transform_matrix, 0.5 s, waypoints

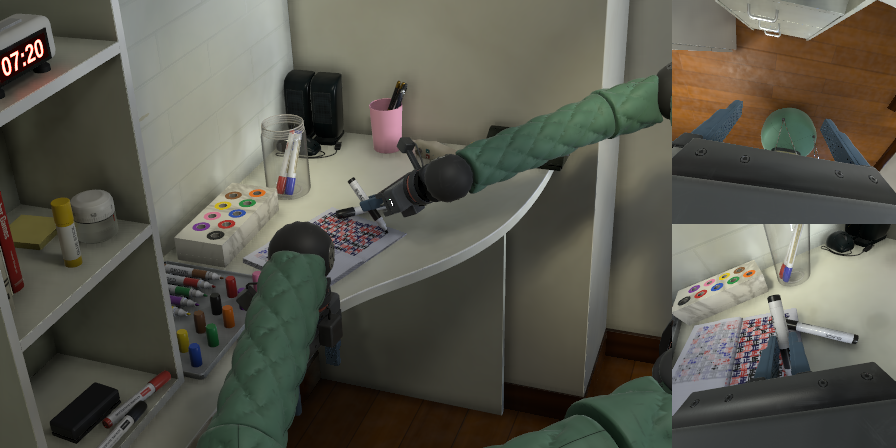R 807 -417 811, 86 -17 -48, -20 -98 -1, 15. L 613 186 866, 0 0 -100, 0 -100 0, 110. Base. Camera 9 1191 1768, 42 -77 -49, -89 -45 -7
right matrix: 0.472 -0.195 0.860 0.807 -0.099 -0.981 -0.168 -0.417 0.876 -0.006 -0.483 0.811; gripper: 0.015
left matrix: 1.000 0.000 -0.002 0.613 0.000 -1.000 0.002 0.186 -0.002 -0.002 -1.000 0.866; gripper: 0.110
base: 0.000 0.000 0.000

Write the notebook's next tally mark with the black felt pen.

right matrix: 0.479 -0.194 0.856 0.806 -0.097 -0.981 -0.167 -0.424 0.873 -0.003 -0.489 0.810; gripper: 0.000
left matrix: 1.000 0.000 -0.003 0.613 0.000 -1.000 0.003 0.186 -0.003 -0.003 -1.000 0.866
